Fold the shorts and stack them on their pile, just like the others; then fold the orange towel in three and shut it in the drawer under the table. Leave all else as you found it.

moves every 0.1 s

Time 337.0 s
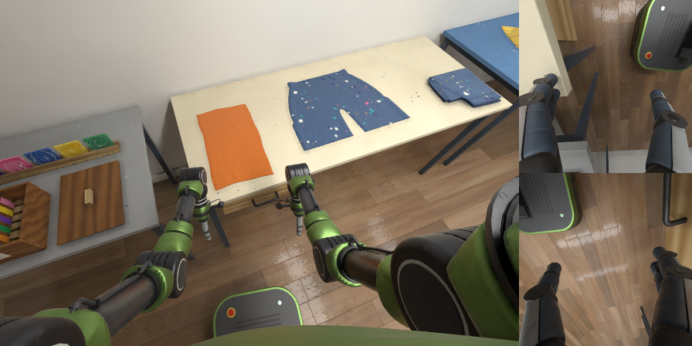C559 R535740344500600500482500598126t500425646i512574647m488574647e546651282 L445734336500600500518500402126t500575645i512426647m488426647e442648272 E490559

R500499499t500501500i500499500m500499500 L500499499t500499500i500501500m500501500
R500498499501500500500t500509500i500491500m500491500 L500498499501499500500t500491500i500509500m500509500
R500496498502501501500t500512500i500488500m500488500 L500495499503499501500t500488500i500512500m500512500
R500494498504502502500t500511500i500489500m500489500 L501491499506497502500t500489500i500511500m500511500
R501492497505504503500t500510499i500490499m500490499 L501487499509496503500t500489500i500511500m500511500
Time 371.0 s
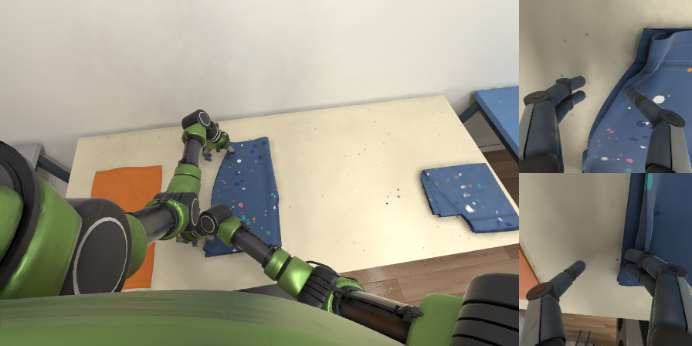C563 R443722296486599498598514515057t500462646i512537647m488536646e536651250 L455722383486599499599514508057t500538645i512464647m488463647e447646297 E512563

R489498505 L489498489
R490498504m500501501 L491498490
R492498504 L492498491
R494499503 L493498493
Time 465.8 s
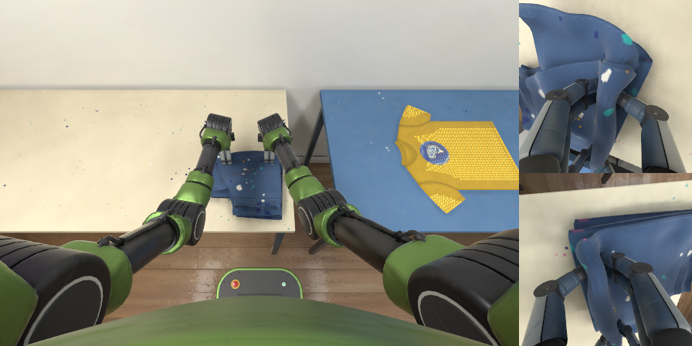C563 R508717377500597475497475403005t500477643i512499645m488500645e537641294 L465717377503597474489526596008t500512642i512487646m488487646e451645290 E500563

R501471499t500524490i500479488m500479488e500472500 L500472498e500472501
R501472498e500472501 L500472498e500471502
R501478498t500525490e500476503 L500479498e500476503
L500488499
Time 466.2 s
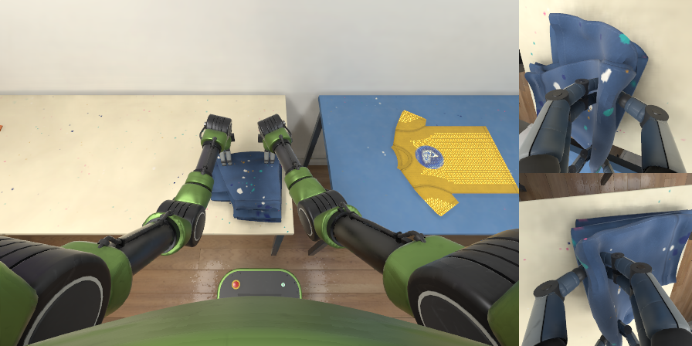C563 R508718377500597476497476403005t500477643i512498645m488499645e537641294 L465718377503597475489526596008t500512642i512487646m488487646e451644290 E500563

Rm500479487
Ri500479487
R500499500
hold
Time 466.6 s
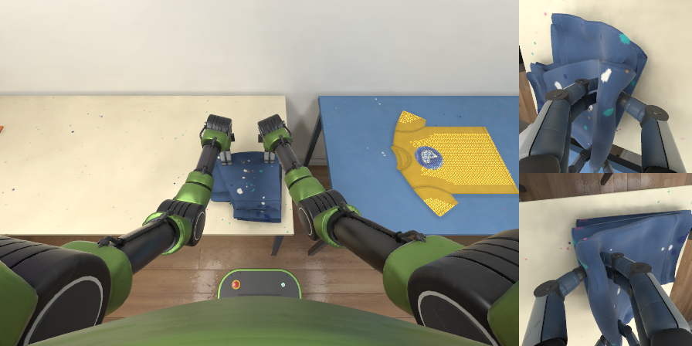C563 R508718377500597476497476403005t500477643i512498645m488499645e537640293 L465718376503597475489526596008t500512642i512487646m488487646e451644289 E500563

hold
R500497497 L500497496
R500494495 L500494495
R500491492501501500500 L500491493501500500500
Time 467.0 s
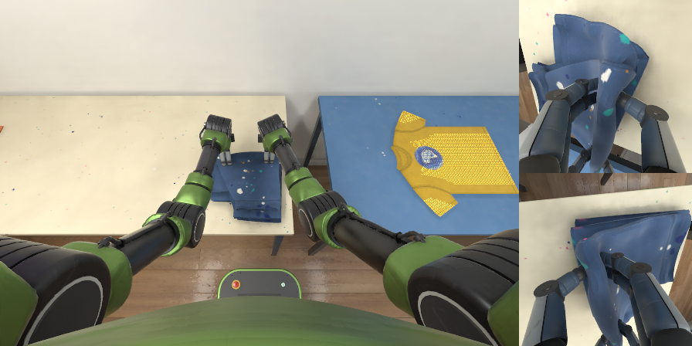C563 R508717376500597476497476403005t500477643i512498645m488499645e537640293 L465717376503597475489526596008t500512642i512487646m488487646e451644289 E500563

R501488489502501500500 L501487492502500500500
R501485485 L501484489
R501481483502500500500 L501481486503500501500
R501480481502500500500 L500480484
